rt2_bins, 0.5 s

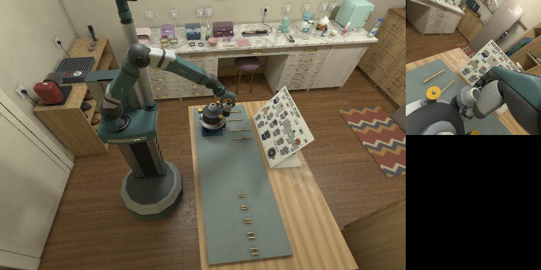R -15 630 1091, 0 0 -100, -10 100 0, 32, tips 16 15 125, 13 80 125, 6 45 69. Base. Camera 852 393 1921, -62 6 -78, 11 99 0

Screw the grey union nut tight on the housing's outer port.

0 128 128 128 128 128 128 174 109 130 128 145 126 128 128 128 128 128 128 128
